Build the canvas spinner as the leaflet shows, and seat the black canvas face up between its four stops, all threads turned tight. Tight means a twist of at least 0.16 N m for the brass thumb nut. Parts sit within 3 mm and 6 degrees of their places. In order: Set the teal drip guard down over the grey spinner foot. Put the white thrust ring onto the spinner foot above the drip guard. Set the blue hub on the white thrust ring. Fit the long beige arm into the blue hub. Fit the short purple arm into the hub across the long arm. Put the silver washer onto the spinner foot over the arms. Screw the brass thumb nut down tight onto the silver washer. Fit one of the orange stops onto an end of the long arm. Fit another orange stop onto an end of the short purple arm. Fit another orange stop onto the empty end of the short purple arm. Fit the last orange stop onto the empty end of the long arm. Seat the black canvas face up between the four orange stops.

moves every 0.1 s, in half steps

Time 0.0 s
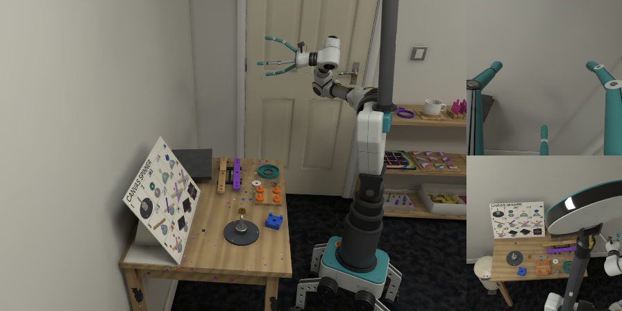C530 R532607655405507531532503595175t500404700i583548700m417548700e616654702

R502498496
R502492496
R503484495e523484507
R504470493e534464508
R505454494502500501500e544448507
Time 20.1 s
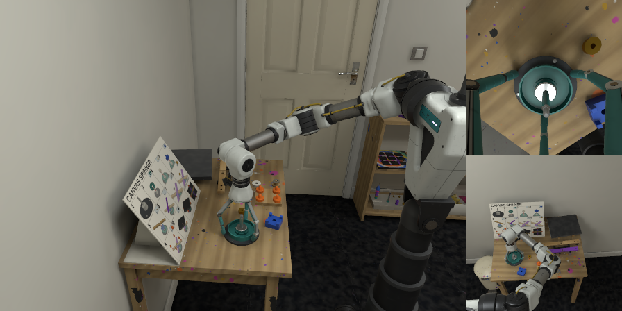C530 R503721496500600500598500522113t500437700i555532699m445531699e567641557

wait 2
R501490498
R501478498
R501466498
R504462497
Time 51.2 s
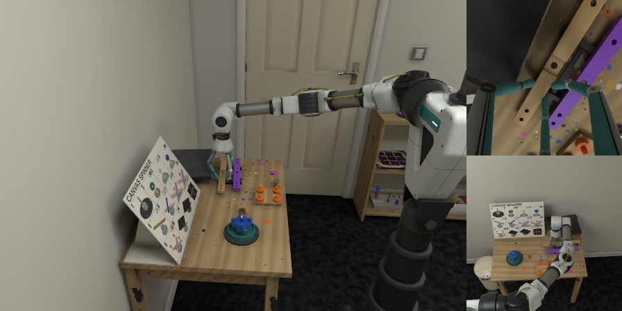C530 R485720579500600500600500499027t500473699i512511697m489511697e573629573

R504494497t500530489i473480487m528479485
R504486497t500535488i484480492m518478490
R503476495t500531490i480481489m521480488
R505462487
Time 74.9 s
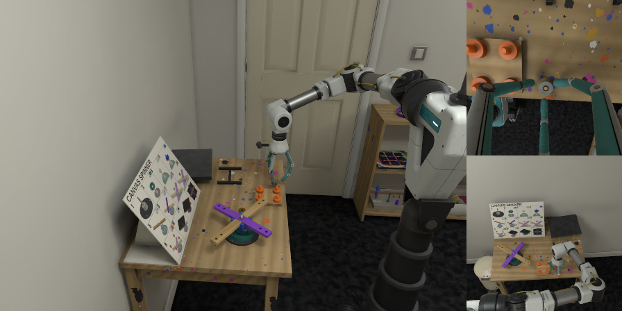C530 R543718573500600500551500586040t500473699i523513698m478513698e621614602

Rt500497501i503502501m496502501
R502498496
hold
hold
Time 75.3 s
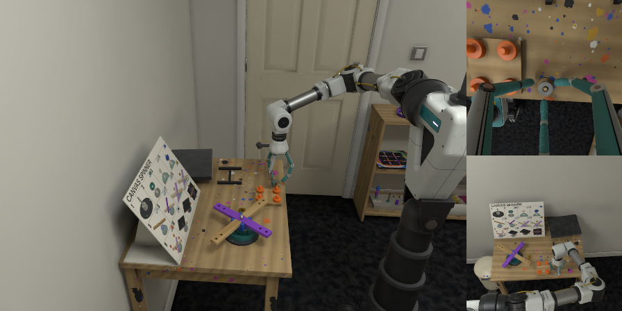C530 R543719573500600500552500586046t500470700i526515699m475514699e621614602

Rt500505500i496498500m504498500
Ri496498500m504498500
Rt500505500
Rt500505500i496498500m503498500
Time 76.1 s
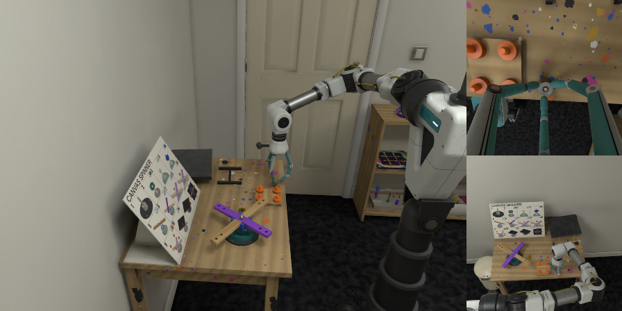C530 R543719573500600500552500586026t500483699i518510699m482510699e621614602

Rt500505500i497498500m503498500
Rt500505500i497498500m503498500
Rt500501500i499499500m501500500
Rt500505498i494497498m506497498
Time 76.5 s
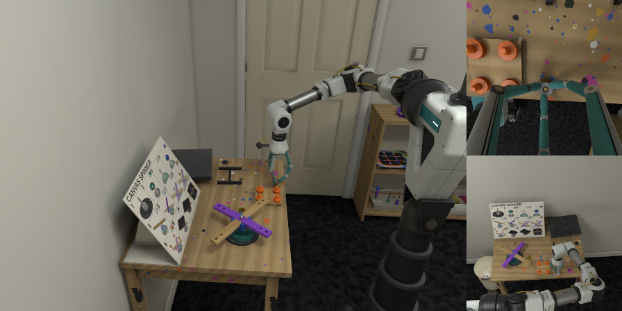C530 R543718573500600500552500586020t500487700i516509699m484509699e621614602

Rt500507497i491495497m509495497
Rt500507498
R501494498t500506498i490495497m510495497
R501486498t500507498i489494497m511494497
R502470496t500508497i487493496m513493496
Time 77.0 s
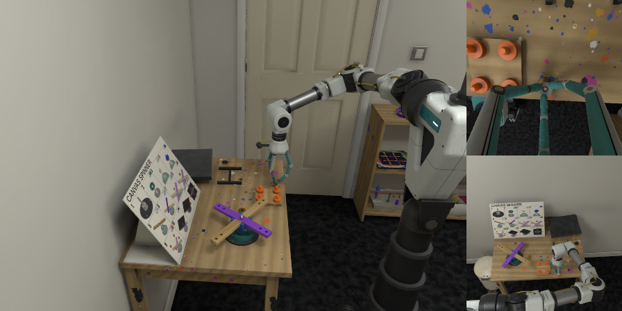C530 R543718573500600500552500586016t500490698i515508699m485508699e621613602

R501450494t500509497i486492495m514493495
R492442476500494500500t500510496i485492494m515492494
R475444447500484500500
R460454419500476500500
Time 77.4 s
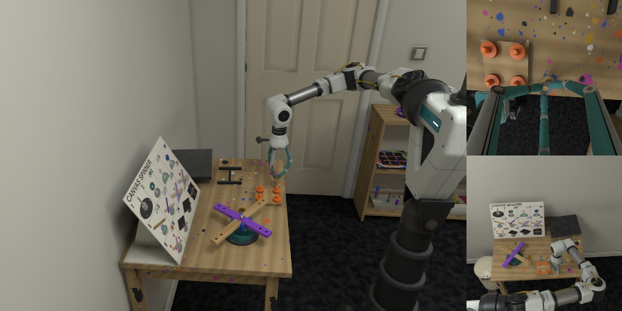C530 R542710570500600500549500587016t500490698i515508699m486508699e621612602

R449466398500470500500
R447474388500468500500
R445478384500466500500
R446478382500466500500
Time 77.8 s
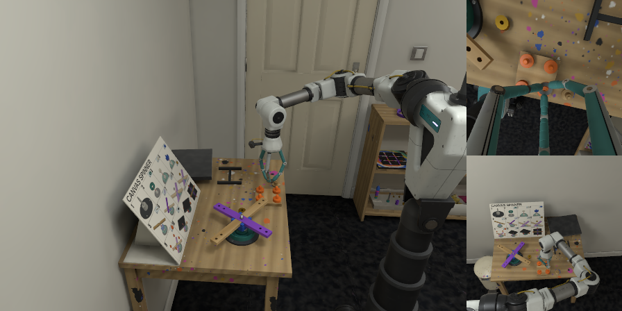C530 R533705552500600499532500595016t500490698i515508699m486508699e608619598

R445480384500466500500
R445480384500468500500
R445480384502468501500
R446480382502468501500
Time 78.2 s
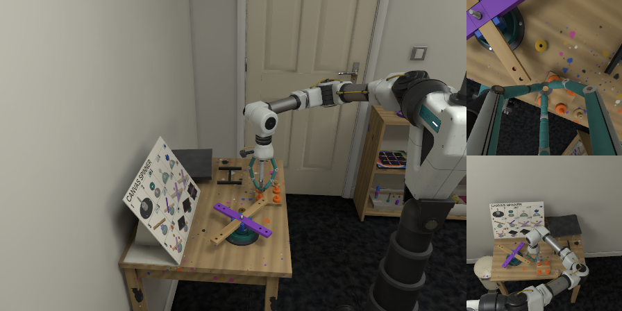C530 R523702533500600500513500599016t500490698i515508699m486508699e592625588

R446480382501466503500
R445480384499466502500
R445482384500466500500
R446484390500466500500
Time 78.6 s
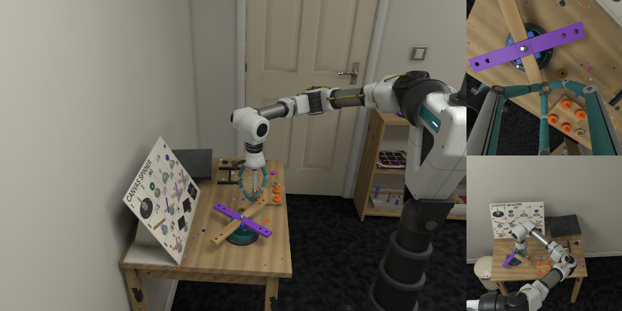C530 R513699513500600500493500600016t500490698i515508699m486508699e576629575

R452486397499466502500
R460492415499472502500
R472500436
R482506460
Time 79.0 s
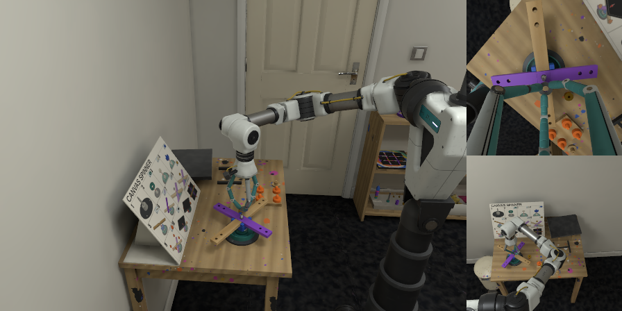C530 R505698498500600500476500597016t500490698i515508699m486508699e565629563

hold
hold
R502498496
hold
hold
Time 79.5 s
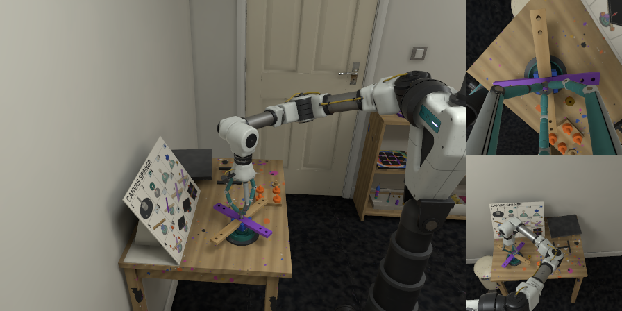C530 R504699495500600500476500597016t500490698i515508699m486508699e564630561

R501498498
hold
R498500499
R499502497
R501504498
R504506497
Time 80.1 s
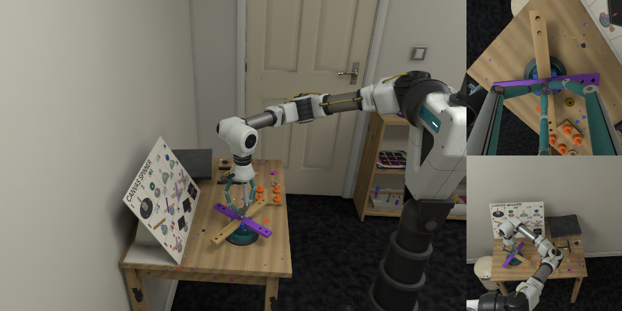C530 R504700495500600500476500597016t500490698i515508699m486508699e564630561

R503508499
R503510499
R501510498
R502512496
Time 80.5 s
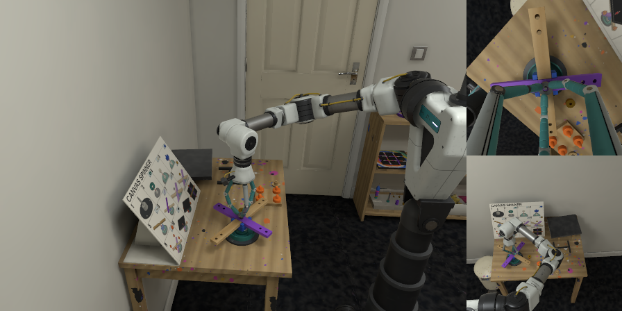C530 R504702495500600500476500597016t500490698i515508699m486508699e564630561

R502510496
R504510497
R503510499
R503510499
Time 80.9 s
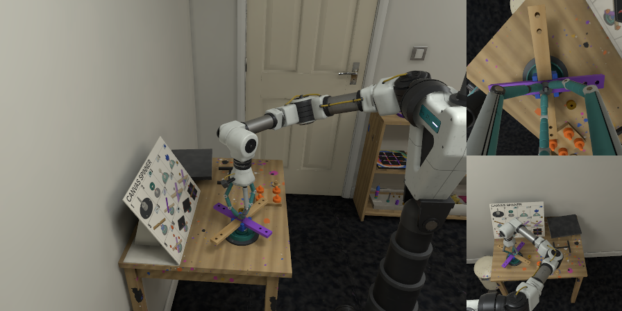C530 R504704495500600500476500597016t500490698i515508699m486508699e564631561

R501508498
hold
hold
hold
Rt500507497i487493495m512493495
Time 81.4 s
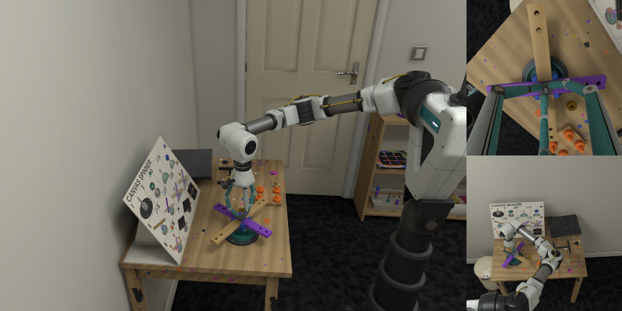C530 R504705495500600500476500597016t500490698i515508699m486508699e564632561

Rt500496500i496499498m503498498
Rt500485501i507505500m492504500
Rt500481502i511507501m489507501
Ri512508501m488508501
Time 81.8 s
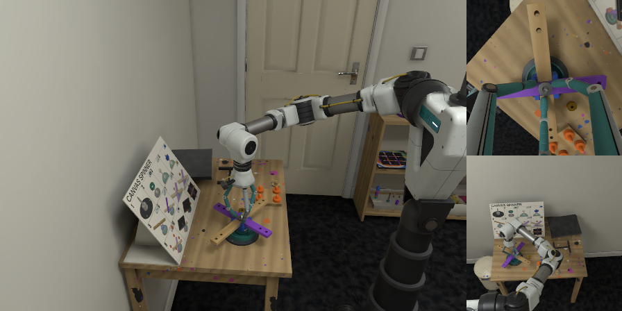C530 R504705495500600500476500597039t500473699i523513699m477513699e564632561

Ri506504501m494504501
Ri502501500
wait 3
R503488499
R502474501
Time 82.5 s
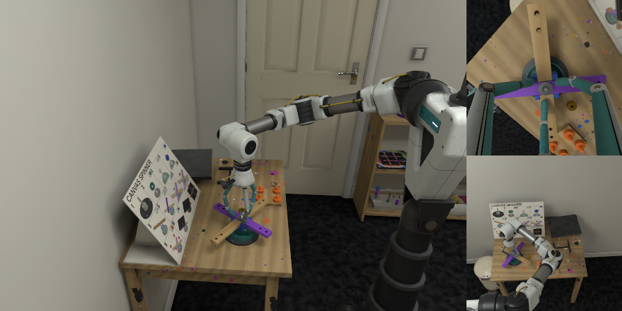C530 R504704495500600500476500597047t500471700i526515700m474515700e564632561

R502460514500502500500
R503454538500508500500
R506468568500518500500
R505492595501528498500
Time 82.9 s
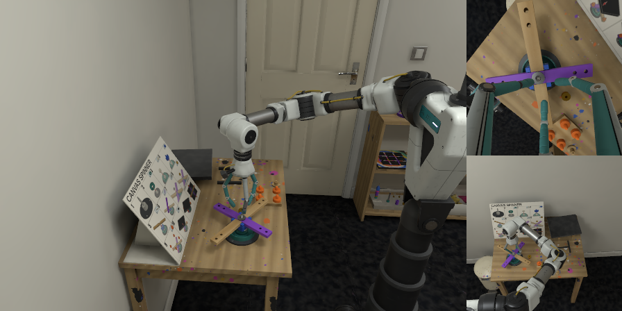C530 R504698503500600500482500598047t500471700i526515700m474515700e566629565

R506522606501534498500
R506546606503538499500
R505564590502532501500
R503578569
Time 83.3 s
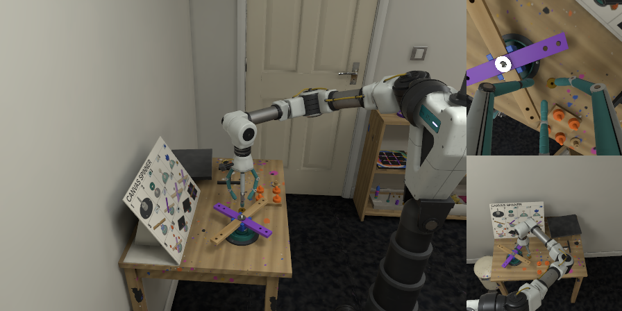C530 R505707520500600500502500600047t500471700i526515700m474515700e574629574

R503578542
R503568520
R502544505
R503522499
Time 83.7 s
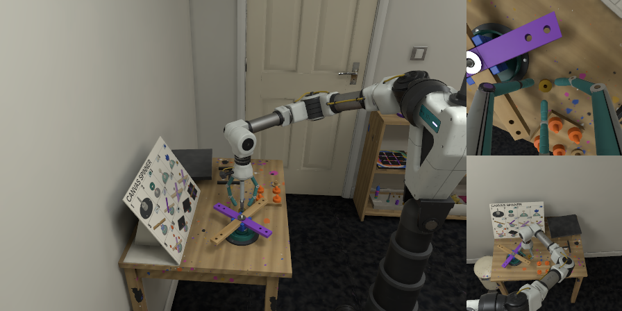C530 R505718525500600500503500600047t500471700i526515700m474515700e577633575

hold
hold
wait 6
R503506499
R503518499500502500500
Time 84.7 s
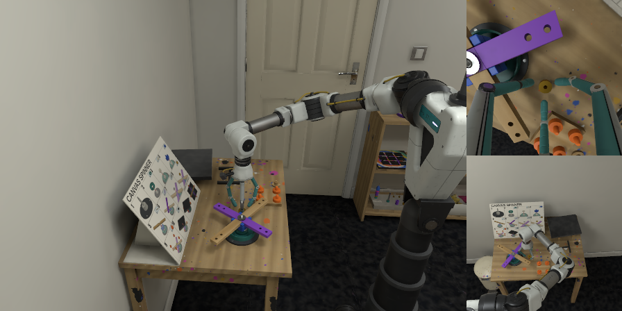C530 R505718525500600500503500600047t500471700i526515700m474515700e578633574

R503526499
R501524498
R501516498
R502506496500500500500
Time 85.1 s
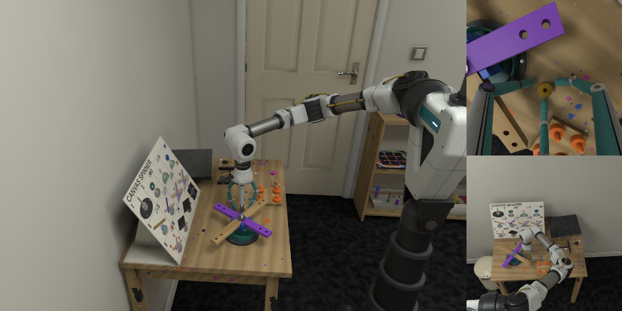C530 R505723525500600500504500600047t500471700i526515700m474515700e578635574

hold
hold
hold
Rt500505500i495498500m505497500
R501498498
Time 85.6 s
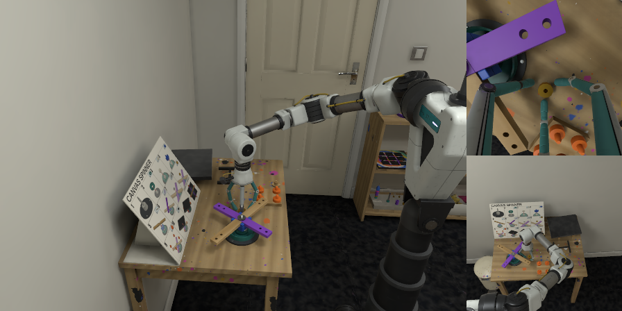C530 R505723525500600500504500600042t500473700i524514700m476514700e578635573

Rt500505500i496498500
Rt500505500i496497500m505497500
Rt500505500i496497500
Rt500505500i496497500m504497500
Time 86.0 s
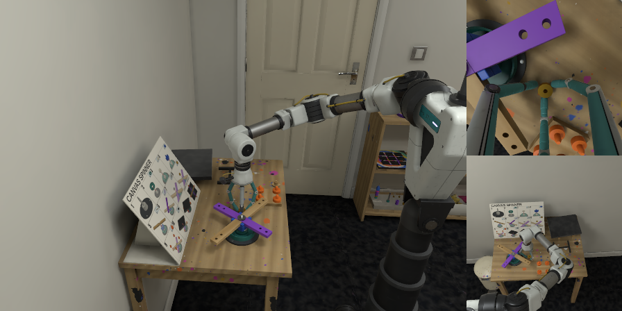C530 R505723525500600500504500600029t500480699i519511700m482511700e578635573

Rt500505500i496498500m504497500
Rt500505500i495498500m505497500
Rt500501500i499500500m501500500
Rt500504498i493496497m507497497
Rt500509497i487493495m513493495
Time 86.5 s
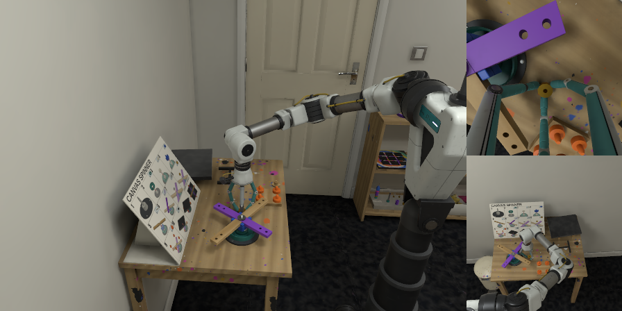C530 R505723525500600500504500600025t500483700i517510700m483510700e578635573

Rt500513495i483490493m517490493
R504492497t500512496
R504482497
R501466498m516492494
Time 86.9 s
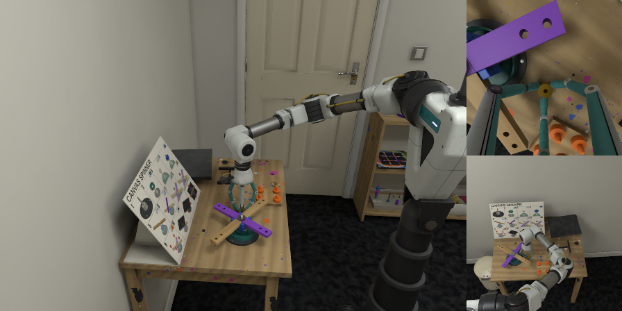C530 R505722525500600500504500600023t500484699i517510699m484509699e578635574

R501446498
R500426491
R501408476500496500500
R501412467500484500500
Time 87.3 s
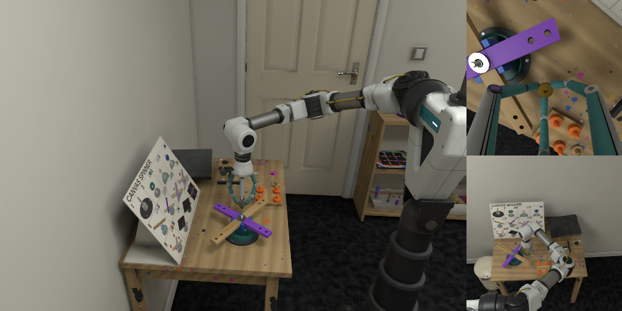C530 R505712523500600500504500600023t500484699i517510699m484509699e577631575

R502438470500464500500
R501466476501450498500
R502482479501442498500
R502486479500440500500
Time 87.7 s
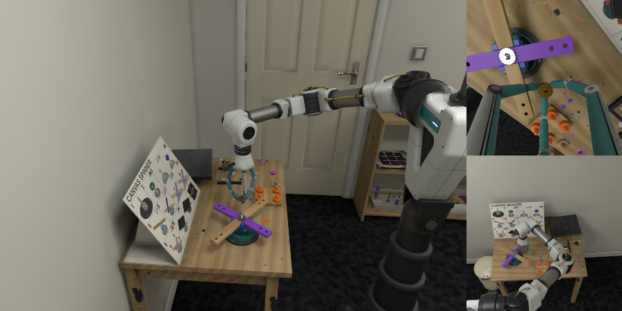C530 R505704519500600500479500598023t500484699i517510699m484509699e574628574

R501486476500440500500
R501486476500440500500
R502488474500440500500
R500490473500440500500
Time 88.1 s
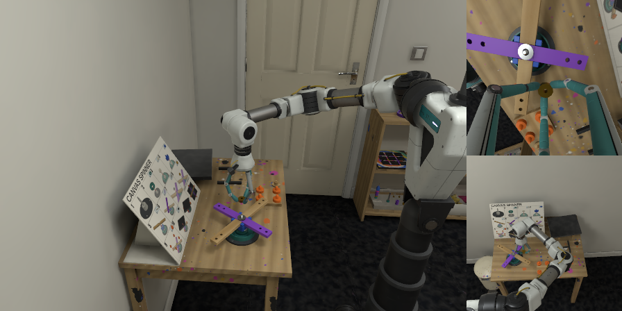C530 R505702515500600500446500584023t500484699i517510699m484509699e572626573

R501490471500440500500
R501490471500440500500
R502490470500440500500
R502490470500438500500t500508498i486492495m514494496
